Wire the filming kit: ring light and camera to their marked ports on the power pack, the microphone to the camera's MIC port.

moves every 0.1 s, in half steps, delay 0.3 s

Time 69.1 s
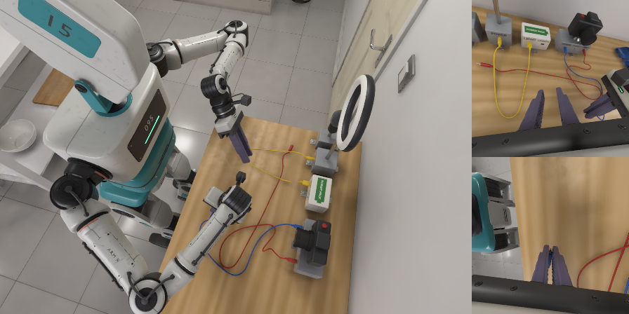C563 R480727316469593519579537450008e448675250 L508701352538579452475458413028e499662457

R563498524517552512500
R563498524519552512500
R563496524523552509500 L501502498500500500504
R563498522522552507500 L504512493496500501500
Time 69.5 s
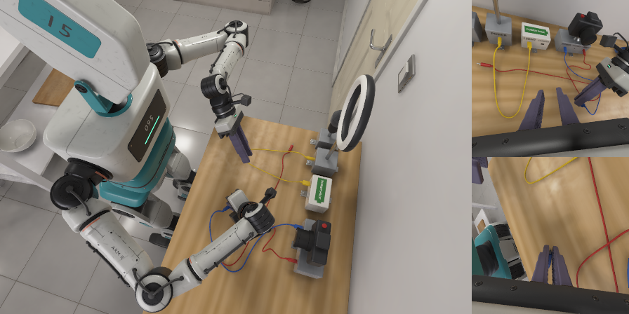C563 R494727321470585543549553430008e450677253 L508701352538579452475458413028e499662457

R563498522522552505500 L508524484490500502500
R563498524523552501500 L517544469484500504500
R561498522524552498500e467524483 L525560457481500505500
R556498519522548499500 L526564453481500505500
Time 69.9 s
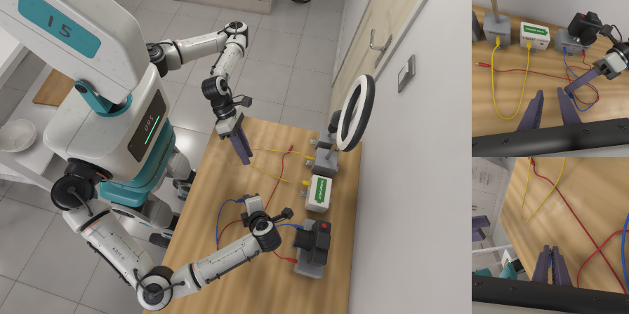C563 R508726326485574565515567427008e449682254 L508703351537578450475456414032e499663457

R547498517520542497500 L524556455484500504500
R536498514514530497500 L517540467
R523498509509518496500 L509524479496500501500
R509498504503508497500 L504512491
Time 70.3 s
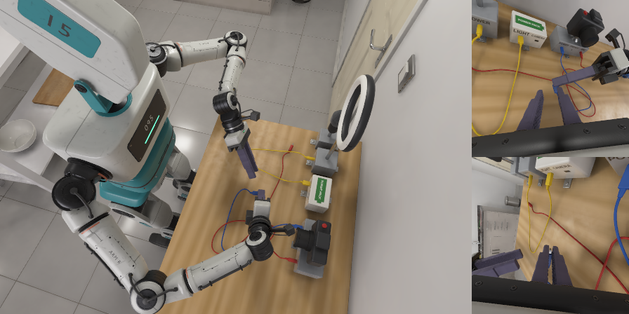C563 R521726331512562577490578439008e443687251 L514715342535572440477445420032e497673457

L501504498
R500500500500500500500
hold
hold
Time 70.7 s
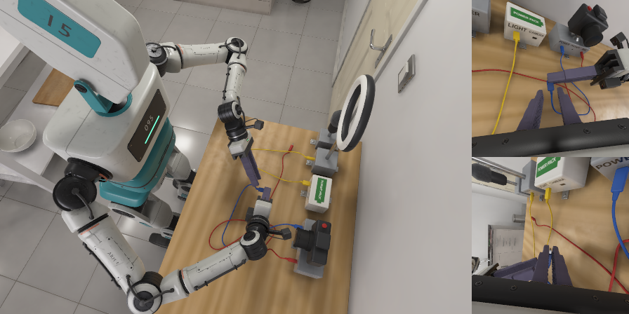C563 R525726332523557579484582445008e440690251 L516720338534571438477443421032e497678455

hold
L502506493
L507516486
L513524478e507508478
L516528473e508510473
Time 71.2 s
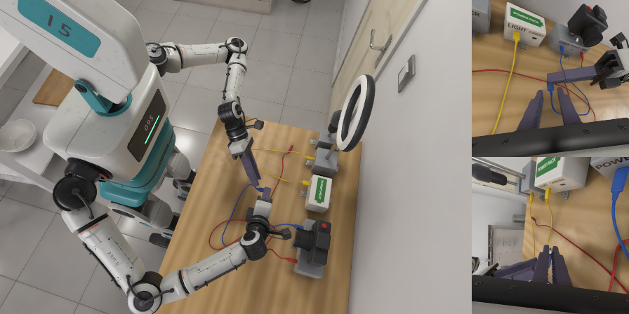C563 R525726332523557579484582445008e440690251 L516720338534571438477442421032e497678454

L511522479e505510478
L507514488500500498468
L503506495
hold
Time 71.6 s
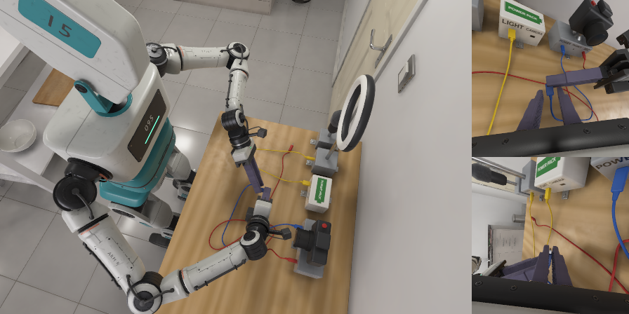C563 R525726332523557579484582445008e440690251 L518725333534571438477443421032e498680450

R500500500 L500500500
hold
hold
R500500500500500500512
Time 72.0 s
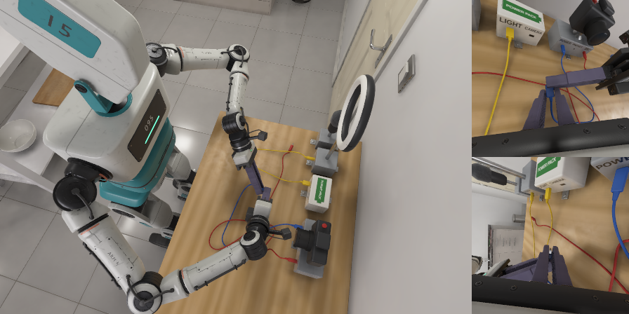C563 R525726332523557579484582445008e440690251 L519727332535571438477443421017e498681449

hold
hold
hold
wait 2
R500498498
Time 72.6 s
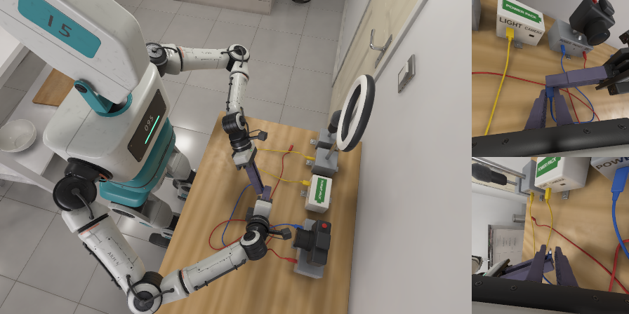C563 R525726332523557579484582445020e440690251 L519727332535571438477443421016e498681449

R500494492
R497486480
R493476463496502501500
R485466448490502500508 L502500500502500500500
R479464439477502499500 L510500500508498498500
R472466435465502498500 L520502499516500496500
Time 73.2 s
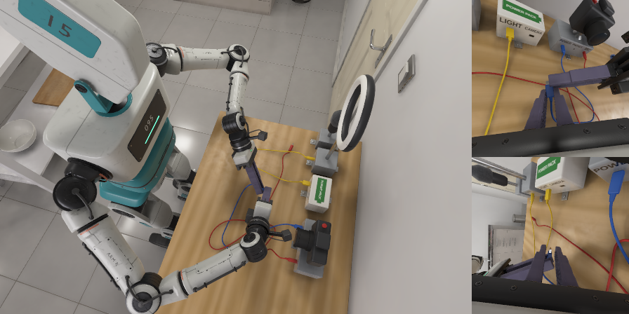C563 R525724330523557579484582445020e439689250 L519727332535571438477443421016e498681449

R466468434453502495500 L537506501527500493500
R460470436446502490500 L552508504538500489500
R460472436443500487500e479438474 L564508503548500486500
R460474436443498485500 L573508503552500485500
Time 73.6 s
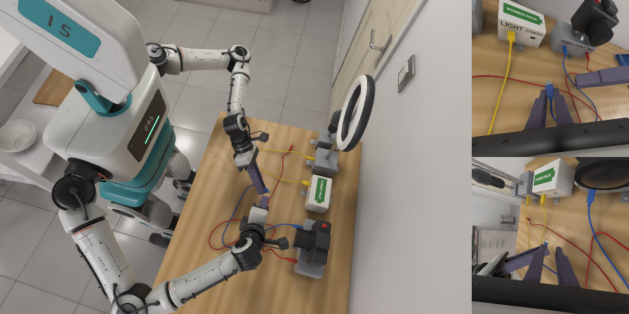C563 R520717317525569568484572432028e435681243 L521727332536574443476448418016e500680446

R460474436445494484500 L572510501544500487500
R461476439446492482500 L567512498535500490500e506472422
R467484448455492482500 L560512494523500492500
R474496459463492484500 L551510490511500495500
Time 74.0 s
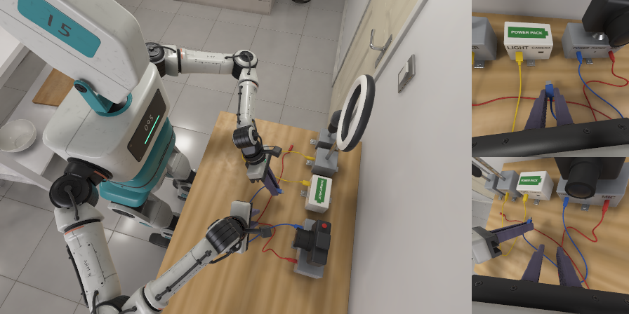C563 R511710303534588534489539409028e430668237 L535729332543585470473480406016e506671428

R483504473475494490500 L535510492
R490510486486496495500 L521508493500500498500
L512504497
hold
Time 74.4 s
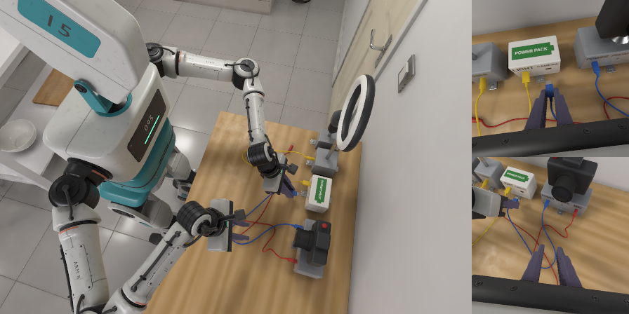C563 R504707291545589504497506400028e425663234 L548731331547587486472500404016e506668415

hold
hold
L505500495500500498500
L510500489
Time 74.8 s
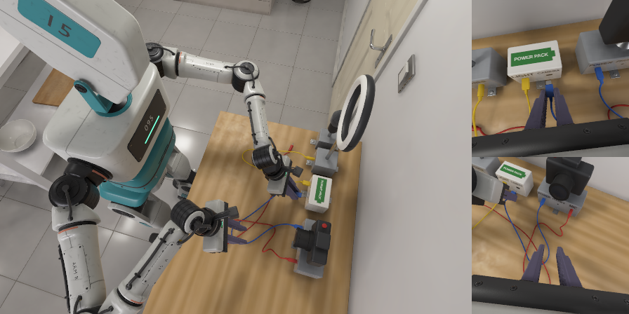C563 R503708289547588500499500400028e423663233 L551732330548587486472500404016e506668413

L512500491500500498500
L511500495
L510500498
L510500498
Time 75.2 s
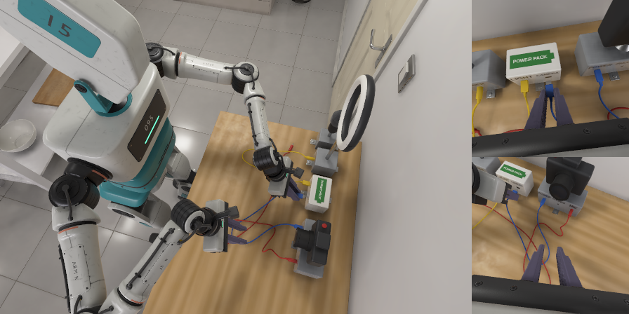C563 R503708290547588500499500400028e424663233 L553732329549586486472500404016e506668412

L510500498
L511498495
L513498495
L518498496
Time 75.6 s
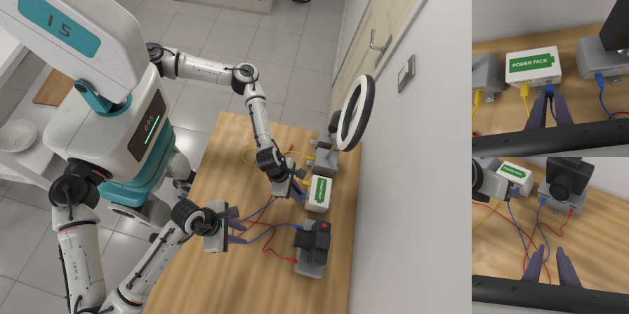C563 R503708290547588500499500400028e424663233 L555733328549586486472500404016e505669411

L521498495
L523498494
hold
L516498496
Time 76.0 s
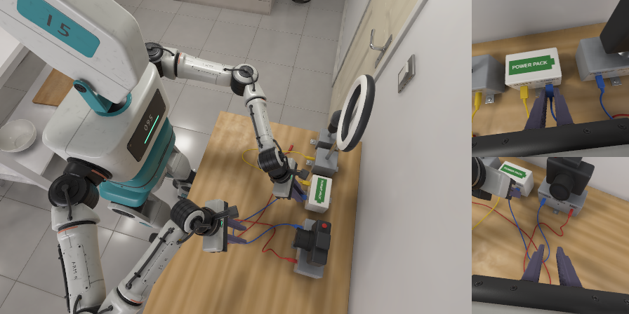C563 R503708290547588500499500400028e424663233 L556733328548587487472500404016e505669410

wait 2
L510498498
L504500499
L500500500
L496498501
